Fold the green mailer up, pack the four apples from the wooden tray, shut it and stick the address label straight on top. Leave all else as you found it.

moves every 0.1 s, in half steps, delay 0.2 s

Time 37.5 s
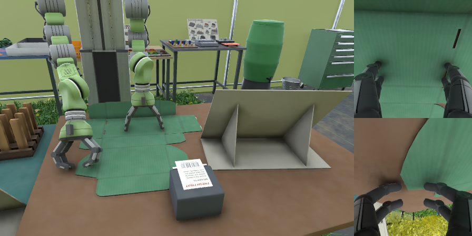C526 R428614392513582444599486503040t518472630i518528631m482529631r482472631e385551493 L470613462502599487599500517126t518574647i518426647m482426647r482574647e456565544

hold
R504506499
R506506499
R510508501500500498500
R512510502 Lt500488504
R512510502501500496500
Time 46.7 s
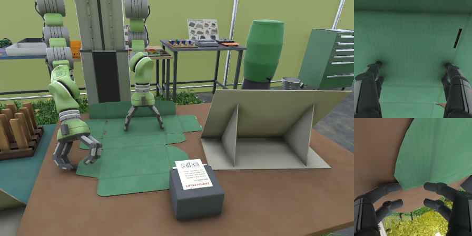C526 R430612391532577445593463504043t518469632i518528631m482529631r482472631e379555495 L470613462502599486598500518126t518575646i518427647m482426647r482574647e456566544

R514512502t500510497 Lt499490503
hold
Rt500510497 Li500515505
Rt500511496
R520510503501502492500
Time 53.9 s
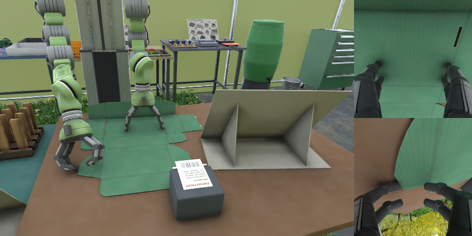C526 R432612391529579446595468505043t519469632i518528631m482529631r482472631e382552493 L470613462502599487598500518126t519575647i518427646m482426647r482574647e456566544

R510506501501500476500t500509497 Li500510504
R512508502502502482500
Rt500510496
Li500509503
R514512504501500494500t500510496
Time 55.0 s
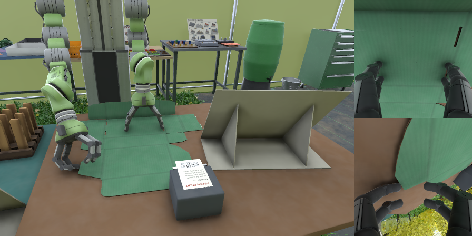C526 R432611390540574446590456506042t519470631i518528631m482529631r482472631e378555494 L470613462502599487598500519126t519575647i518427647m482426647r482574647e456565544

R519490506t500508497
R512478502t500497501
R512476502t500492503 Lt498490503
R516472500t500492503
R518474502
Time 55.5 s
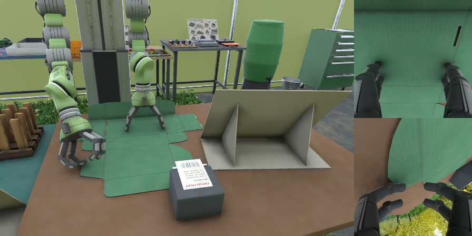C526 R436607392542573446588453505035t519477629i518528631m482529631r482472631e379555495 L471613462503599487598500519126t518574647i518426647m482426647r482574647e456565544

R520472503 Lt498491503
R518478502
R508490499
R492508497502498500500
R470528496507496507500
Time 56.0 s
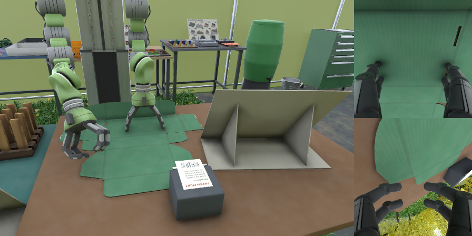C526 R440601393542573446588453505040t519472630i518528631m482529631r482472631e381553495 L471613462503599487598500519126t518575647i518426647m482426647r482574647e456565544

R460540501517498512500
R472542515533520496500 Lt498491503
R494538528547544478500 Li500508503
R506536535557558467500
R510530534553556466500 Li500508502
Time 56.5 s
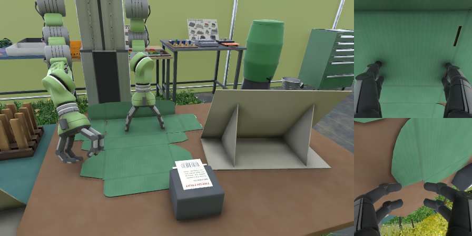C526 R434610396538582458586451483040t519472630i518528631m482529631r482472631e380551492 L471613462502599487598500519126t518575647i518426647m482426647r482574647e456565544

R520520517535536478500
R534508498513510492500
R538500499492480499500t500499501
R535494510476458499500t500500501 Li500508503
R536486521466444498500
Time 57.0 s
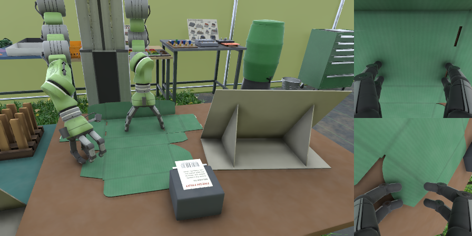C526 R440612400544584469571446454041t519471630i518528631m482529631r482472631e382545488 L471613462502599486598500519126t518576646i518427646m482426647r482574647e456565544

R537474527458436497500 Lt499489503
R530460532450430496500
R515448538444422497500 Li500508504
R498442546439416502500
R490442549441418507500
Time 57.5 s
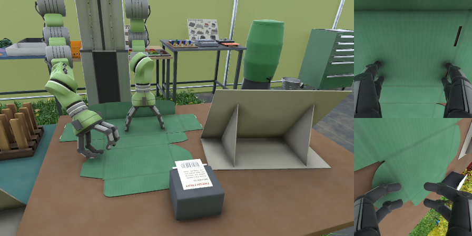C526 R447605407561573469579440512041t519471631i518528631m482529631r482472631e378556497 L471614462502599487598500519126t518575646i518426646m482426647r482574647e456565544

R492464533461446505500
Lt498489504
R500502500
hold
R497506494500504502500
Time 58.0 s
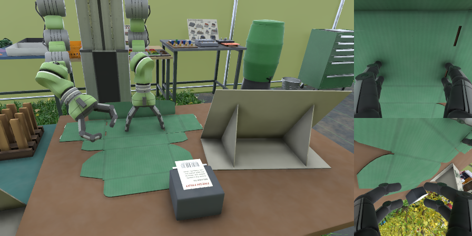C526 R446595416571566476563456564041t519471631i518528631m482529631r482472631e374560501 L471613462502599487598500519126t518575646i518426647m482426647r482574647e456565544

R484518466500524514500 Li500509503
R472534438501546526500
R466540421500560532500
R464540419498564532500 Lt499488504
R465540423498560532500
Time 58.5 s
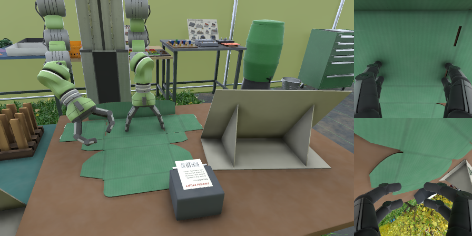C526 R442600407556574463579464549041t519471631i518528631m482529631r482472631e377557500 L471613462502599487598500519126t518575646i518426647m482426647r482574647e456565544

R468542431498552530500
R480542451497536522500
R489544472497522512500
R498538488497510506500 Lt498488504
R502526496
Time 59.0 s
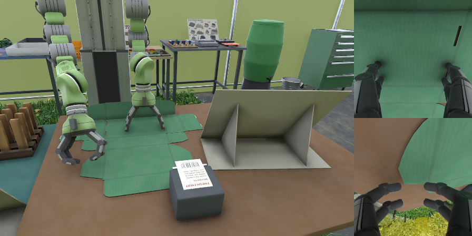C526 R433612390518582446598485509041t519471631i518528631m482529631r482472631e386548491 L471613462502599487598500519126t519575646i518426646m482426647r482574647e456565544

R504514501
hold
Lt498487505
R500510500
hold
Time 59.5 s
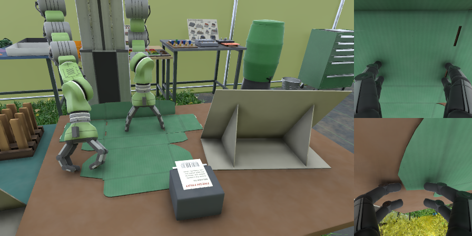C526 R433614389516582445599486508041t519471630i518528631m482529631r482472631e388547490 L471613462503599487598500519126t518575647i518426647m482426647r482574647e456565544

R504510501
R508510501502502498500
R510512501502500496500 Li500510503
R510512503501500496500 Lt499488504
R508512503t499501501
hold
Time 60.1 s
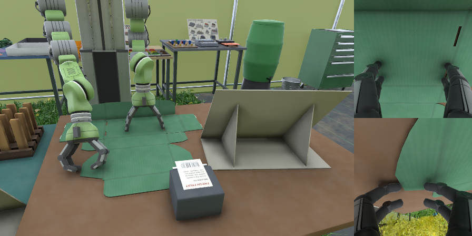C526 R435614390517582445599485508042t519470630i518528631m482529631r482472631e388546489 L471613462503599487598500519126t518575647i518426646m482426647r482574647e456565544

hold
Lt499488504i500509504
R504510499501500496500t500503501 Lt499488503
R504508499501500490500
R504504499502500482500
R502504498503500476500t501504501
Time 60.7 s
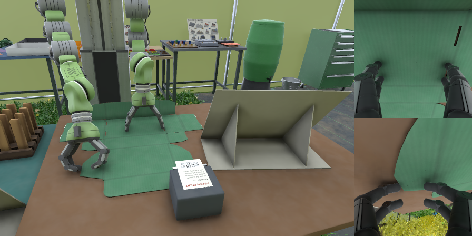C526 R435614390517582445598484508042t518470630i518528631m482529631r482472631e388547490 L471613462503599486598500519126t518575647i518426647m482426647r482574647e456566544

R504504499501500476500
R506506499500500484500t501505500
Rt501506500 Lt499487504
hold
R508512501t500507499
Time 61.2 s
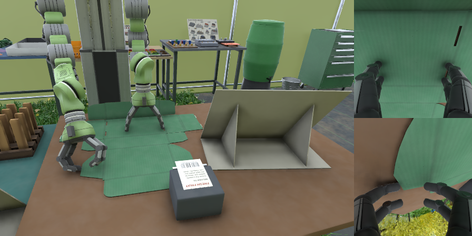C526 R434613390529579446595471508043t519469632i518528631m482529631r482472631e384550491 L471613462502599486598501519126t518575646i518426647m482426647r482574647e456566544

R508512501501500494500t500508499
R508510501502500488500
R508506501503502480500t500508498 Lt499486505
R510506501503502474500t500509498
R510506501501500474500t500509497
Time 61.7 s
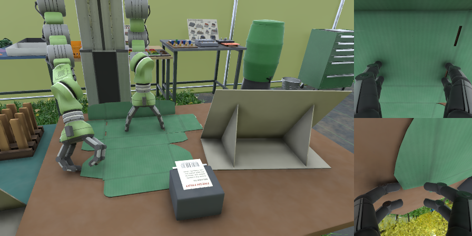C526 R434612390534577447593464507043t518469632i518528631m482529631r482472631e382551492 L471613462502599486598500519126t519575646i518426647m482426647r482574647e456566544

R510510503500500482500t500510497
R512512503501500490500
Rt500511496 Lt498485505
Li500508503
R514512502501500492500
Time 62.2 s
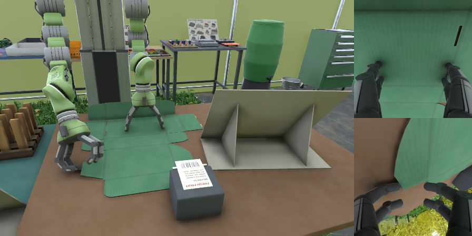C526 R434611390540575447590457507043t518470632i518528631m482529631r482472631e379553492 L471613462502599486598500519126t519575646i518426647m482426647r482574647e456566544

R510508503502500486500t501511496
R506504503503502480500t501511496
R508498503503502478500t501511496 Li500508502
R509496505503500480500t500510496
R511490505503500480500
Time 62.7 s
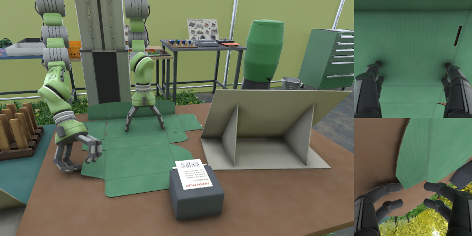C526 R433610389548571448585448507040t519472630i518528631m482529631r482472631e377555493 L471613462502599487598500519126t519576646i518426647m482426647r482574647e456565544

R513484506502502482500
R517482506502502486500
R519486506501502490500t500507499
R517494506t500506499 Li500507504
Rt500504501
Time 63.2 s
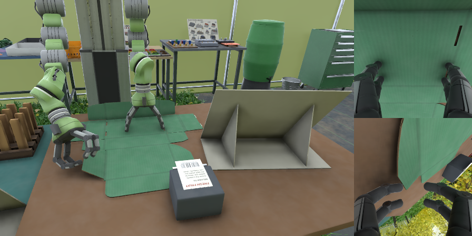C526 R434605390555566448579439507036t518476628i518528631m482529631r482472631e375556494 L471613462502599487598500520126t519576646i518426646m482426647r482574647e456565544

Rt500502501
Rt500500502 Lt497485504
R512508503t500499502
R516500502502500500500t500499503
R520488501500498502500t500499503 Li500507502
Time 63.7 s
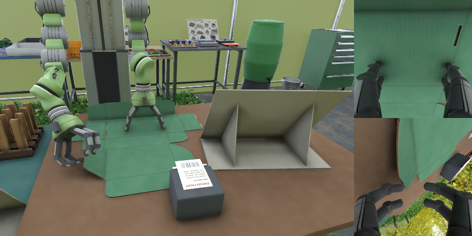C526 R435604390555566448579439507037t518475629i518528631m482529631r482472631e375556494 L471613462502599487598500520126t518575646i518426647m482426647r482574647e456565544

R526482501499498504500t500500503
R532480502499500506500t500500502
R532482502499502508500t500499501
R528484504499502510500t500498499 Lt498485504i500508503
R528492506500500512500
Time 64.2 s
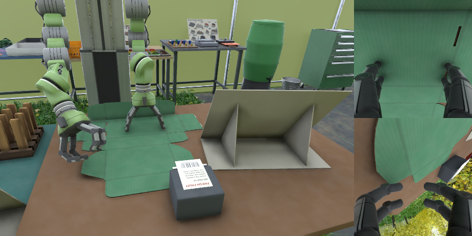C526 R441599391551568448582444508039t518473632i518528631m482529631r482472631e378553494 L471613462503599487598500520126t518574646i518425646m482426647r482574647e456565544

R526496505500500512500 Li500509503
R520500503499500510500
R508502501499500508500
R484504496499500506500
R461508489499500506500 Li500510504
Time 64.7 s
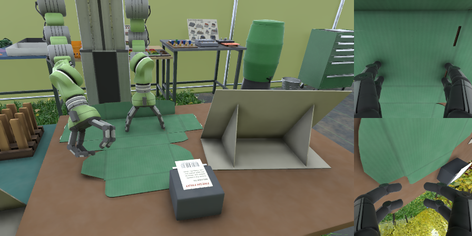C526 R445598392545572448587451508040t518472631i518528631m482529631r482472631e383550493 L471613462503599487598500520126t518574646i518425646m482426647r482574647e456565544

R447522485501500506500 Lt499485505
R447532485501500508500
R458542495499500510500
R475544503499500510500 Li500510504
R489532505 Lt498485505
